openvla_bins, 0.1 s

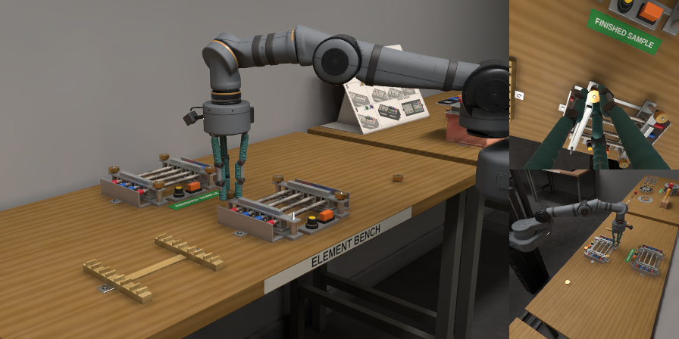R -56 49 1329, 2 96 29, -32 -26 91, 26. Base. Camera 487, -1 -96 -29

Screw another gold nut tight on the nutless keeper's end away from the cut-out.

129 128 128 128 169 139 40 128 128 128
